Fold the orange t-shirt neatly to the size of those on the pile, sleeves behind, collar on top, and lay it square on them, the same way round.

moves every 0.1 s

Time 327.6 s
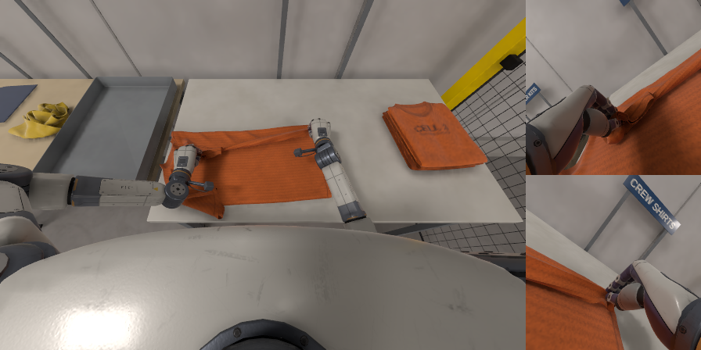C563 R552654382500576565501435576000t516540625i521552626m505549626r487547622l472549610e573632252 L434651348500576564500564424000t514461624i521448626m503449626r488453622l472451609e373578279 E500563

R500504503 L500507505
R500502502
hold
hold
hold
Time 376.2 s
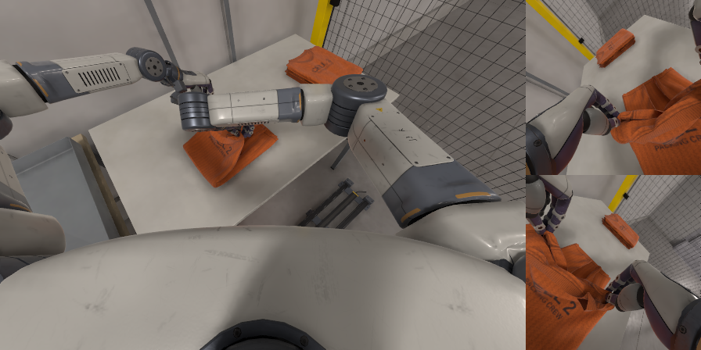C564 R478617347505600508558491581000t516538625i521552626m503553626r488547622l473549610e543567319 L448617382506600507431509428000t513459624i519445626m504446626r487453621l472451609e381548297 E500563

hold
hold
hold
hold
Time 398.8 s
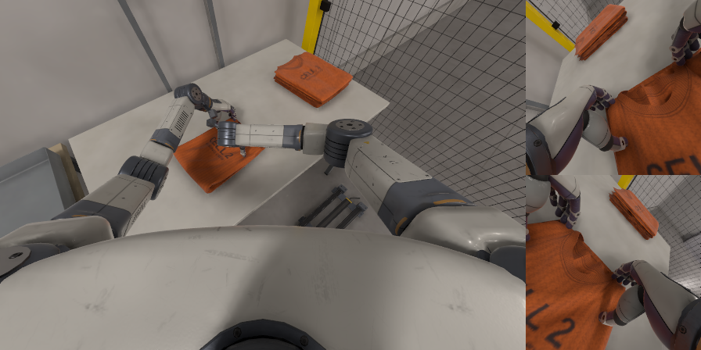C563 R485655359500600500558500582072t515504624i521590625m504591626r488591621l473591609e549588313 L457655393500600500428500430072t514497624i521410625m504409625r488409621l473408608e421606299 E500563

R498508499500501500500 L498508498
L499506499m500501500
hold
hold
hold
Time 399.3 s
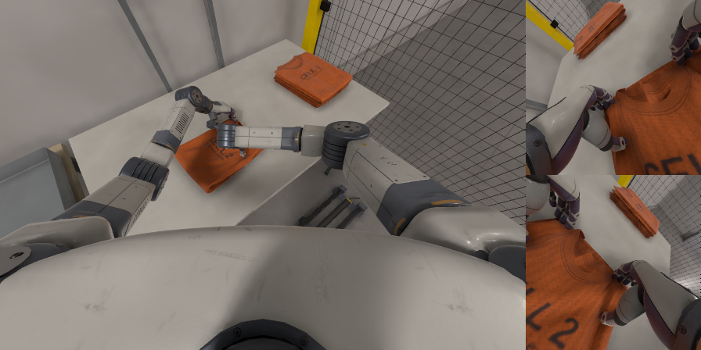C563 R485657358500600500558500581072t515504624i521590625m504591626r488591621l473591609e547589313 L456657393500600500428500430072t514496624i521409625m504410625r488409621l473408608e421607298 E500563

R500502500 Lt501500501
Rt500499501 L499502499
R500503500 L499503499t501501501
L500503500
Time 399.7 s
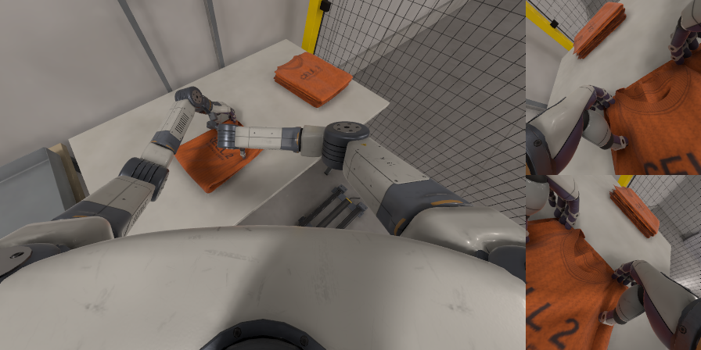C563 R485657358500600500558500581072t515503625i521590625m504591626r488591621l473591609e547590313 L456657393500600500428500430072t515496625i521409625m504410625r488409621l473408608e421607298 E500563

R499503500t500499500r500496500l500498501 L500503500i501501500
Rt500505500i500497500m500498500r500494500l500496501 L500503500t500499500i500502500m500501500r500506500l500505501
R500503500t501511500i500494501m500497500 Lt500494500i500504500m500502500
R500503500t501517499i500491500m500495499 L500504500t501489500i500506500m500503500
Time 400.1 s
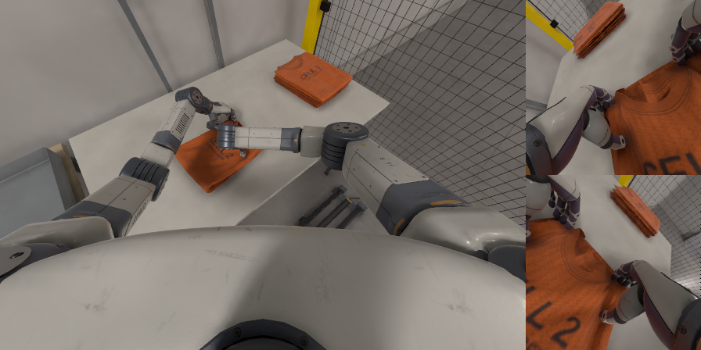C563 R485658358500600500558500581065t515508625i521587626m504589625r488586621l473587610e547590313 L456658393500600500428500430068t515494625i521412625m504411625r488414621l473413609e421607299 E500563

Rt501513499i500493500r500498500l500499500 Lm500503500r500502500l500502500
Rt500507499m500496499r500496500l500496500 Lt501494499i500504500m500503500r500503500l500503500
Rt500504499i500495499m500494500r500492500l500492500 Li500503500m500503500r500505500l500504500
Rt500502500r500492500l500493500 Lt500498499i500503500m500504500r500505500l500504500
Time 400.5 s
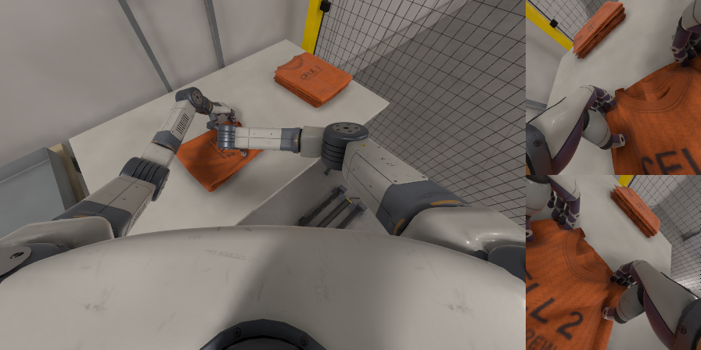C563 R485658358500600500558500581052t515515624i521581625m504582625r488580621l473581610e547590313 L456658393500600500428500430060t515490624i521415625m504414625r488418621l473417609e421607299 E500563

Rt500501500r500494500l500495499 Lt500498500i500503500m500504500r500505500l500504500
Ri500498500m500497500r500496500l500497500 Ll500503500
Rt500509499i500494500m500496500l500498500 Lt501490500i500507500m500504500r500503500
R501503500t501522496i500488499m500493499 Lt501477497i500513499m500507499l500502500
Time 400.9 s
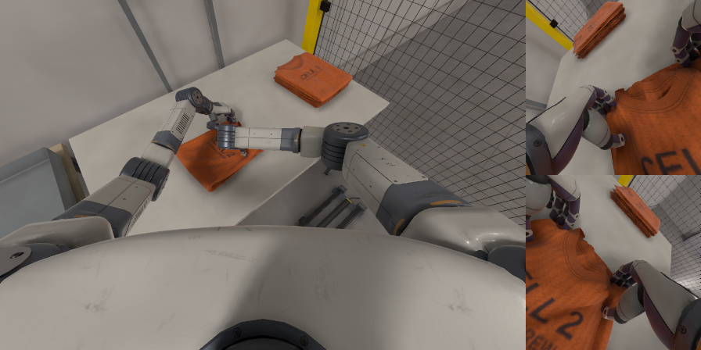C563 R485658358500600500558500581046t515517624i521577625m504578625r488575621l473577609e547590313 L456658393500600500428500430054t515488624i521419625m504418625r488423621l473420609e421607299 E500563

R500504500t503534491i500481497m500490498r500498500l500498500 L500504501t503464492i499519497m500511498r500502500
Rt503532490i500481496m500489498r500496500l500496500 Lt503466490i499519496m500512498r500504500l500505500
R500503501t502523492i500484496m501489499r500493500l500493500 L500504501t502475491i500517496m500512498r500508500l500508500
Rt501516494i499484496m501491499r500492500l500493500 Lt501484494i500515497m500511499r500509500l500509500
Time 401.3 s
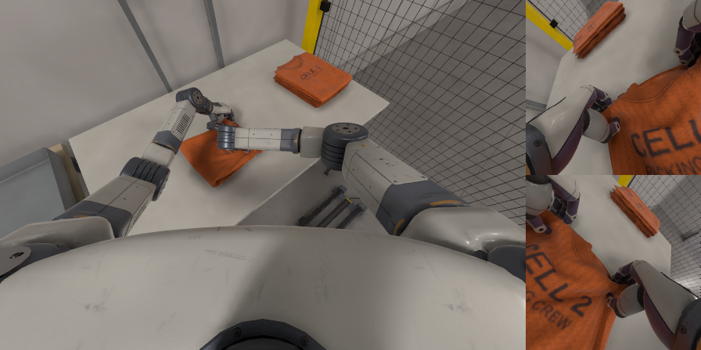C563 R485658358500600501558499581013t517540620i521568624m504567624r488569621l473571609e547590313 L456658393500600500428500430012t516460619i521434623m504431623r488429622l472427609e421607299 E500563

R500504500t501516494i499483496m500491499r500493500l500493500 Lt501486495i500515497m500509499r500508500l500508500
Rt501518492i499482495m500492498r500494500l500495500 L499504500t502485494i499515496m500508499r500506500l500506500
Rt501519492i500482495m500492498l500496500 Lt502483493i499516495m500509498r500506500l500505500
Rt501520492i500481495m500491498r500496500l500496500 L499505500t502482492i499516495r500505500l500504500
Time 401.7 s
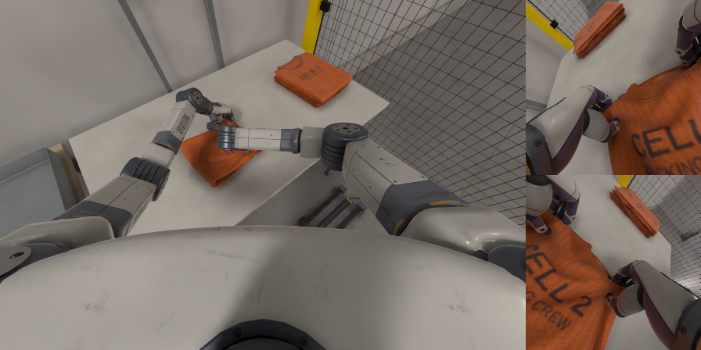C563 R485658359500600501558499581011t517539621i521566625m504565624r488563621l472565609e547590313 L456658393500600500428500430009t516460620i520436624m504436624r488437622l472435609e421607299 E500563

R500504500t501521491 Lt502481492i500517495m501509498r500504500l500504500
Ri499481494m501491497r500497500l500497500 L499505500t503480492i500517495m501509498r500503500l500503500
Rt502523490i499480494m501490497r500497500l500497500 Lt503480491r500503500
R500504500i499480493r500497500 Lt503479491i500518494m500510497r500504500l500502500
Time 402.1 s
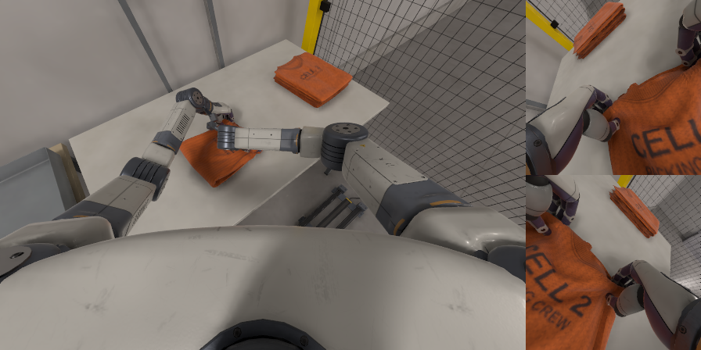C563 R485658359500600501558499581010t518539621i521565625m504564625r488560622l472561609e547590313 L456658393500600501428501430008t516460621i520437625m504437625r487439622l472438609e421607299 E500563

Rt501523489i499479493r500497500 L499506500t503478490i500519494m500511497l500503500
Rt501524488m500489496r500497500l500499500
Ri499479493l500499500 Lt502477489i499519493m500511496r500504499
Lt502476489i498520493l500502500
Rt501525488i499478492r500498499l500499500 L499505499r500504499
Rm501489496l500499500 Lm501511496
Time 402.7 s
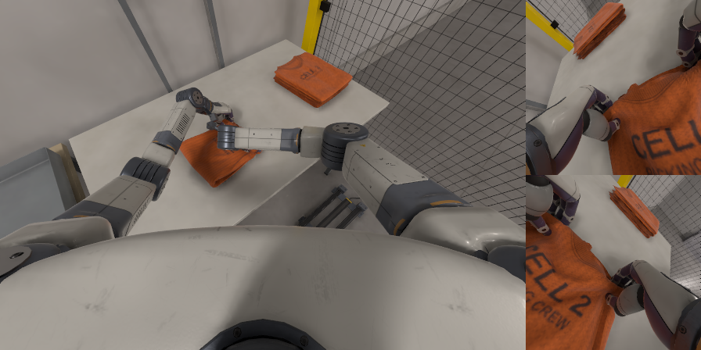C563 R485658359500600501558499581009t518539622i522564626m504562625r487558622l472559609e547590313 L456658393500600501428501430007t516460621i520438626m503438625r487442623l472443609e421607299 E500563

L498506499t503475488i500520492r501504499l500501500
Rt501526488r500498500l500499500 Li500521492m501512496
R500504500 L498506500t503474488
Lr500504499l501501500
Ri498478492
Li499521492m501512495
Rl500499500 Ll500501500
Rt501527487m501489496r500498499 Lt503473487
hold
L499505500
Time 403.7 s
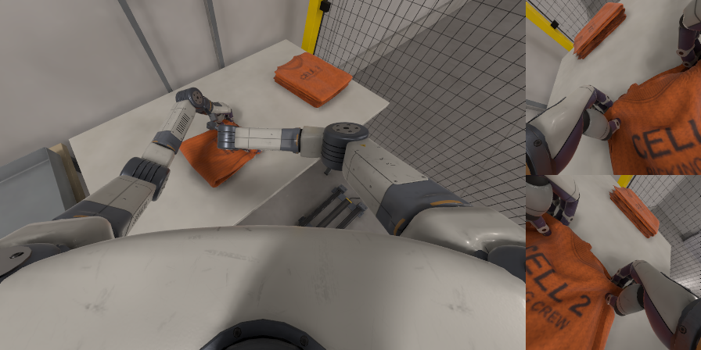C563 R485658359500600501558499581009t518539622i522564626m504562626r487556622l472557609e547590313 L456658393500600501428500430007t517460622i521438626m504439626r487443623l473445609e421607299 E500563

Li499522492r501504499
hold
Lm500513495
Ri498478492 Li499522491l500501500
Lt503472486
Lr500504499
Ri498477492m500488495r501498500
hold
Lm501513494
Rt501528486i498477491r500498499l500499500 Li499522491r501504498
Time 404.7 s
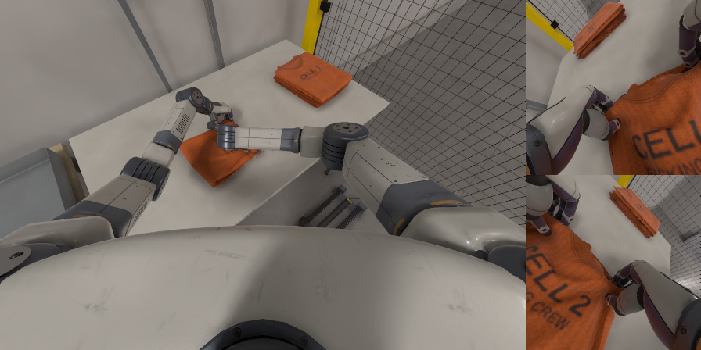C563 R485658359500600501558499581009t518538622i522563626m504561626r488556622l472557609e547590313 L456658393500600501428501430007t517461622i521439626m504440626r487444623l473446609e421607299 E500563

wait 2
L499506499
R500504500
R500502500 L499504499
R500500500r500498500 L499501499
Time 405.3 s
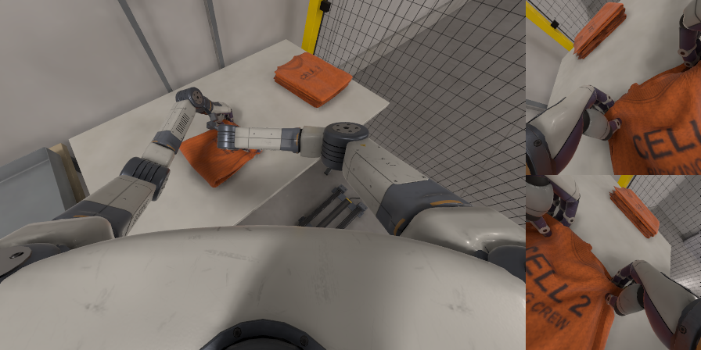C563 R485657359500600501558499581009t518538622i521563626m504561626r487555622l472556609e547590313 L456658393500600501428500430007t518461622i524439626m505440626r487445623l473446609e421607299 E500563

R500497500498500500500 L499498499
R500495500 L499496499
R500493500 L499493499
R500492499 L499492499t501471486
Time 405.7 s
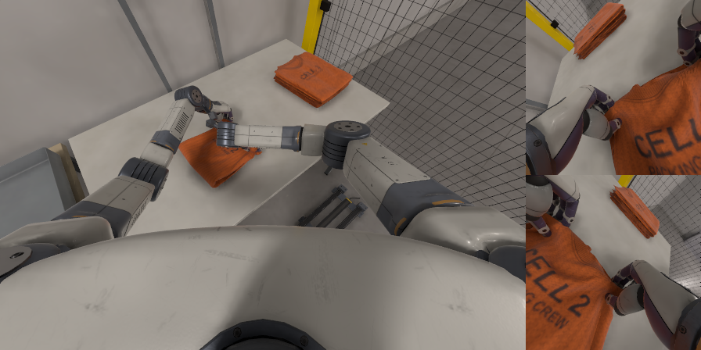C563 R485655358500600499558501581008t518539622i521563626m504560625r487554622l472556609e548589313 L456656392500600500428500430006t518461622i524439626m505440626r487445623l473446609e420607298 E500563

R499490499t501528486 L500490500
R499490500 L500489500l500501500
R500489500m501489495 L499488500
R500488500501500499500i499477491 L499488500
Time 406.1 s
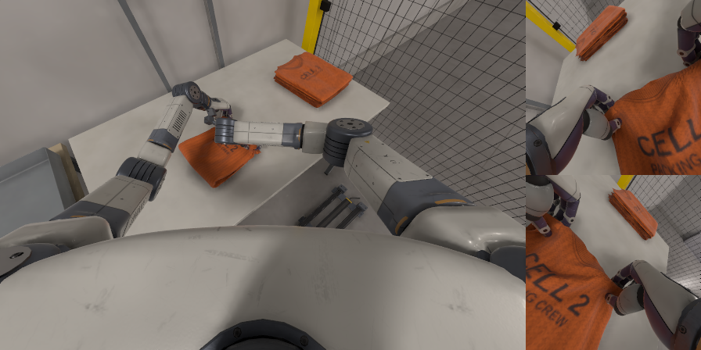C563 R485651358500600499558501581008t518539622i521563626m504560625r487554622l472556609e548588314 L456652392500600500428500430006t518461623i524439626m505440626r487445623l472446609e419606298 E500563

R499487499t501528486 L499487500501499499500
R498486499 L499486499
R498486499l500499500 L498486498
R499485499 L499485499
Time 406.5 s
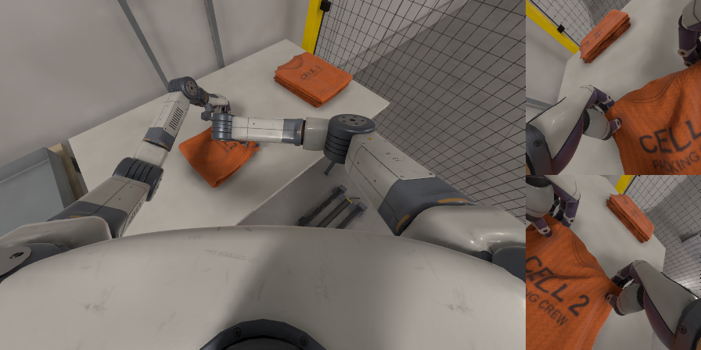C563 R484646357501600500558499581008t518539622i521562626m504560625r487554622l472556609e549586315 L455646392500600501429501430006t518461623i524439626m505440626r487445623l472447609e417606298 E500563

R499484499501500499500e501490504 L499484499500500499500
R499483499 L498483499
R498482499 L497482499501500499500
R498483499 L498482499
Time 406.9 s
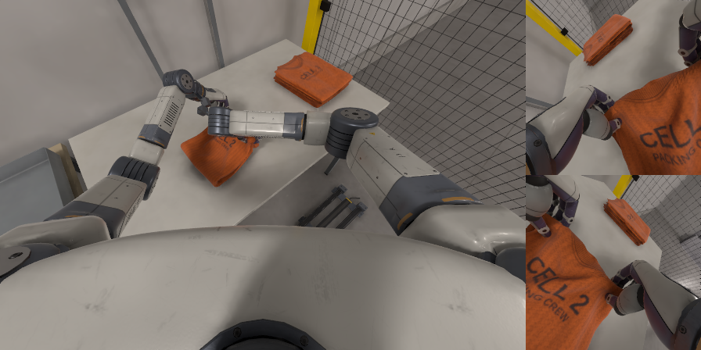C563 R484639357502600501558498581008t518539622i521562626m504560625r487554622l472555609e549582316 L455640391501600501429502430006t518461623i524439626m505440626r487445623l472447609e415605298 E500563

R499488499 L499488499
hold
hold
hold
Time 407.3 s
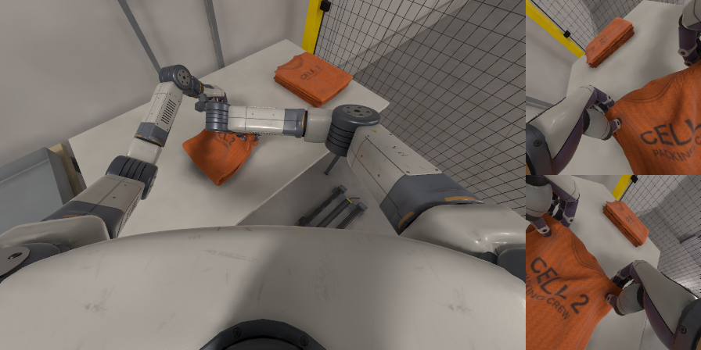C563 R483636357502600501558498581008t518539622i521562626m504560625r487554622l472555609e549581317 L454637391502600502429502430006t518461623i524439626m505440626r487445623l472447609e415604298 E500563

R500500500501500500500
hold
hold
hold
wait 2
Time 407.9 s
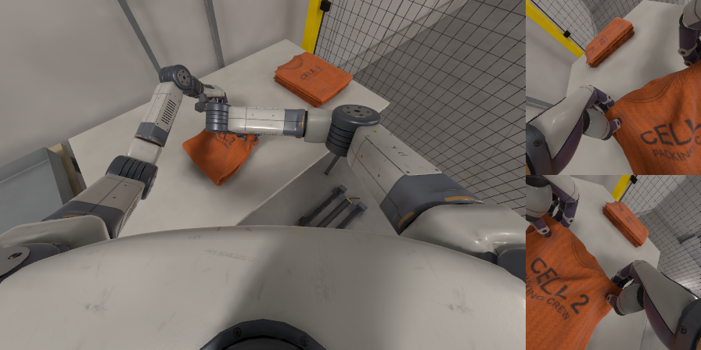C563 R483636357502600502558498581008t518539622i521562626m504560625r487554622l472555609e549581317 L454637391502600502429502430006t518461623i524439626m505440626r487445623l472447609e415604298 E500563

R499495499 L499495498
R497490498501500499500 L497489497501501499500
R496486497 L495485496
R495485496502500499500 L494484496501500498500
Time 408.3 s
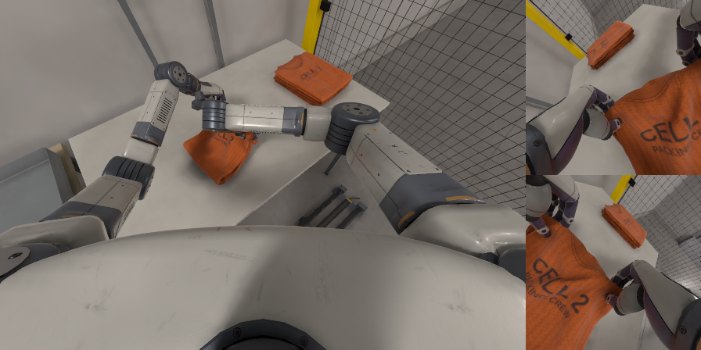C563 R482632356502600503558496581008t518539622i521562626m504560625r487554622l472555609e548580317 L453632390503600503428504430006t518461623i524439626m505440626r487445623l472447609e413604298 E500563

R496483496502500499500 L495483496501500498500i495522491
R496482496502500499500 L495482496501501498500
R496481496502500499500e495487504 L495481495502501499500
R495480496502500499500e495482505 L494479495502500499500i501523491
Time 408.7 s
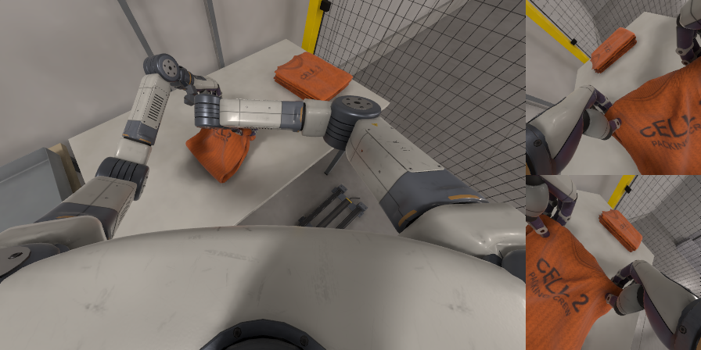C564 R481625355504600506558493581008t518539622i521562626m504560625r487554622l472555609e546577318 L451625388505600505428507431006t517461623i517439626m504441626r487447622l472447609e410603297 E500563

R496478496502500498500e494477506 L494478495501500498500
R496477496502500498500e495479505 L494475496501500498500r500502500
R496475496502499498500e496481504 L495474496502500498500
R497474496502498498500e497478504 L496473495502500498500
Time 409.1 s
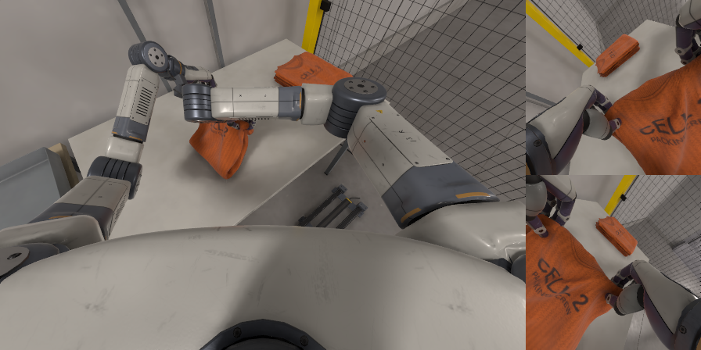C564 R479615353506599509557489582007t518539622i521562626m504560625r487554622l472555609e544568320 L449615387508599508428511431006t517461623i517439626m504441626r487447622l472447609e407602296 E500563

R498472496503498498500e498474504 L497472495502499497500m500512495
R500471496503498498500e499472504 L497471495502499497500
R502470497503498498500e501473503 L499471495503498497500t502471485
R505470498503497498500e506469503 L501471495503498497500t502470485m501512494r500502499
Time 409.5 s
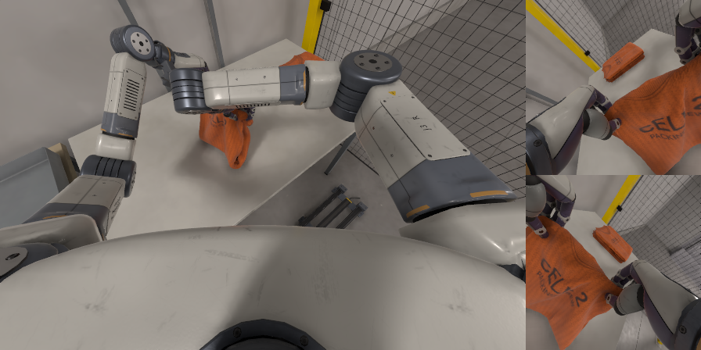C564 R479603352509599513554484583007t519539622i521563626m504560625r487554622l472555609e544557322 L448603385512599511430516430006t517461623i517439626m503441626r487447622l472447609e405600297 E500563

R509472499503497498500e509472503 L505472494503498497500l500501500
R513474499503495497500t501528486e513470501 L508474493503497498500
R518476501503493498500e521464500 L511476492503493498500i503524490m501513494
R523480501503490499500e532467499 L514481490502490498500
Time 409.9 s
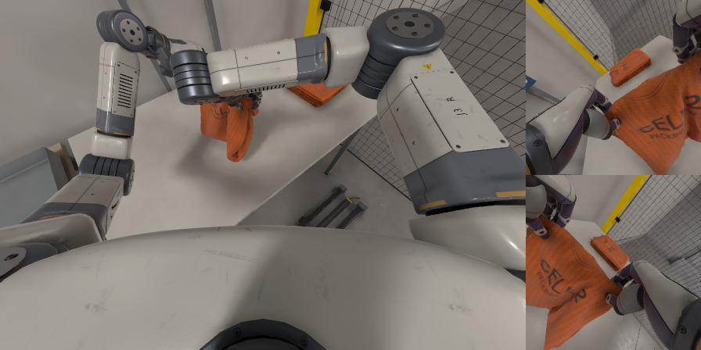C564 R485593352510598519546479586007t519540622i521563626m504560625r487554622l472555609e550544322 L452593382514598516436521426005t517460623i517439626m503441626r487448622l472448609e404599297 E500563

R529482502502488499500e542477498 L519483489502488498500
R533486503502487499500m500488495e546486496 L523486488502488499500i503524491
R537489505502487499500e550489493 L526489487502487499500
R539491505502488500500t500528486r500499499e553490489 L527491486502487499500
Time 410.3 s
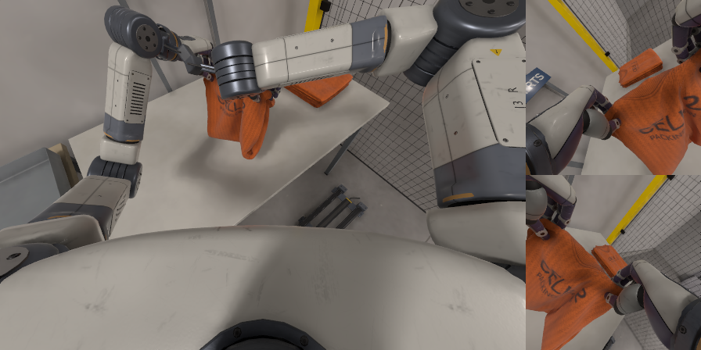C564 R499588354508597523530475592007t520540622i521563626m503560626r487554622l472555609e568537320 L461588377512597522450525417005t516461623i517439626m503441626r487448622l472448609e407601297 E500563

R540494505502488500500 L529494485502488499500r501502499
R542495505503487499500i499476491r500499500 L531495484502488499500i503524490
R542497504503487499500 L532497483502488499500
R543497504503488499500e557502473 L533498483502487499500t503469485r500503499
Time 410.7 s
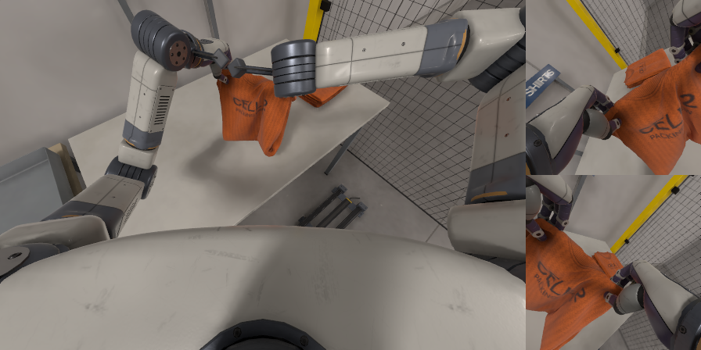C564 R515586356504596528513472595006t522540622i524563627m503559626r487553622l472555609e590536313 L473586371510596526465528411006t517461623i521440627m503441626r487447622l472448609e415604298 E500563

R541498504502488500500r500499500l501499500e554501469 L533499483502488499500
R540498504501488500500t498529486e552502465 L533498483501488499500
R537499503500488500500e547505464 L532499483500488500500m501514494l500501500e527499509
R535499502500489500500m501488495e541507463 L531498483500489501500e519490514
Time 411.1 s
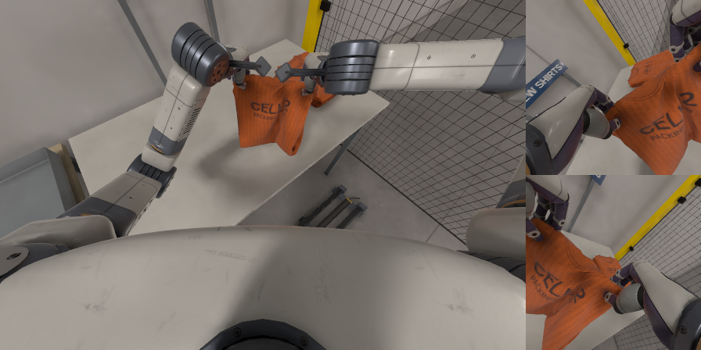C563 R531585357499596529496471596006t523540623i524563627m503559626r487553622l473554609e611537300 L486585364506596529482530406006t517461623i522440627m503441627r487448622l472448609e425606300 E500563

R533499502500489500500i496476490r500499500e536507463 L530499483500489501500i498524490e511483517
R531499501500489500500t497529485l500499500e532507463 L529499483500489500500t503468484r501503499e510479519
R529499501500489500500i497475490r500499500e528506465 L528499484499489500500e512475520
R528499500500490500500e524506466 L528500484499490500500e516475519
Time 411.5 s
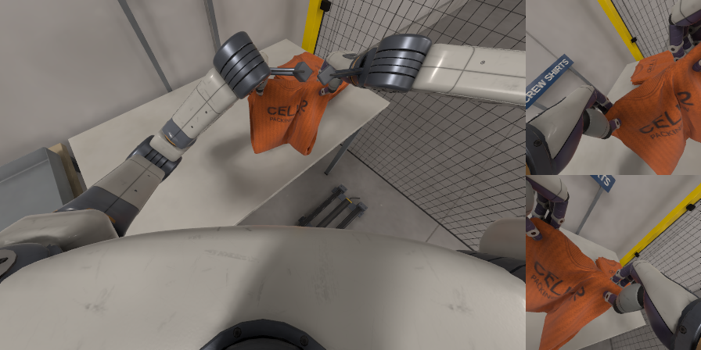C563 R543585358495596529482471594005t524540623i527562627m503558626r487552622l473553609e624540285 L498585357501596530496530405005t516461623i518439627m503442627r487449622l472449609e430598308 E500563

R526499500500490500500e520505469 L527500485500490500500i502525490e519478516
R524500500500490501500t496531484m501488494r501498499e517505471 L527499485500491500500e520475516
R521500500500491501500t496533484i489479492l500499500 L525498486500492500500e505446526
R519500500500493500500 L521500488499492500500e498428529
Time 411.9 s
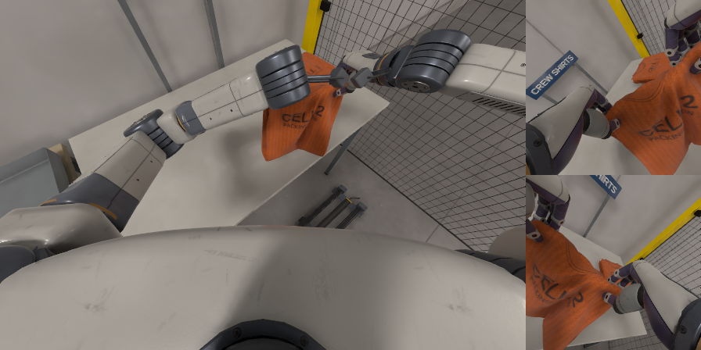C563 R552585358491596528470471591006t522538623i524561627m503557625r488551621l473552609e631542274 L509585351498595530508531405005t516461624i515440626m503443627r487449622l472449609e436584316 E500563

R517499500500493500500i492478491m502488495r500499500 L515500490499492500500r500502500e502430522
R517499499500492500500i498475490 L517500489499492500500e513437515
R518500499500492500500 L519499488499492500500l500501500e522446509
R518500499500493500500r500499500l500499500 L520499488499492500500e524455505
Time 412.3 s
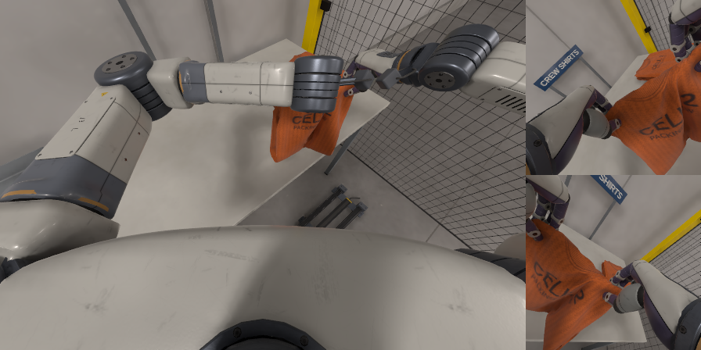C563 R559585357488596527460471587005t522539624i522561627m504556626r488550622l473552609e634543266 L516585347494595529518530406005t516461624i515440626m503443627r487450623l472449609e440558323 E500563

R517500499500493500500t498533484 L519499488499493500500
R515500499500494500500t498533483e504500488 L516500490500493500500e527469498
R513499500500494500500m500489495e503498490 L515499491500494500500e526468497
R512500499500494500500i498475489r500499500 L514498491500494500500e524473496
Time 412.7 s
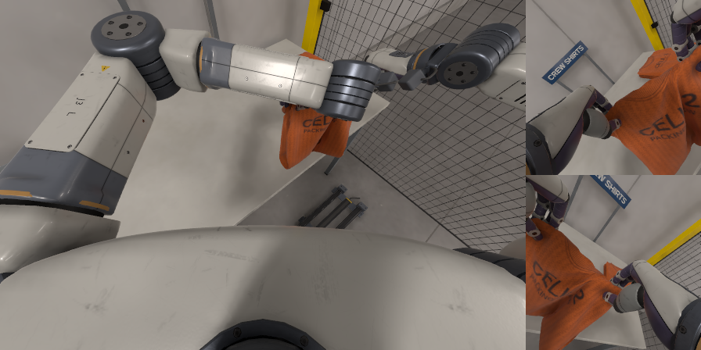C563 R565585357486596526453471583005t523539624i522561627m503556626r488550622l473551609e636544261 L522585343492595529526530408005t516461624i515441626m503443627r487450623l472450609e451545322 E500563

R509501499 L511500492499496500500e516487497
R506500500500498500500 L506499496e509493498
Le503497499
hold
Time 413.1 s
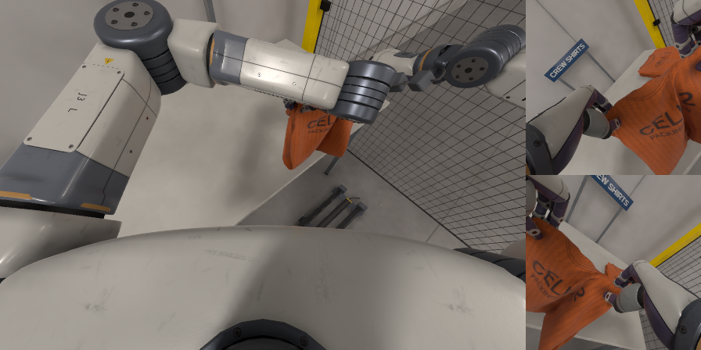C564 R567585357485596525450470581003t522540624i515560626m503555625r488549622l473551609e636544260 L524585341491596528529529409005t516461624i516441626m503443627r487450623l472450609e455541321 E500563

R499499500
Rm502490495
hold
hold
L500500499
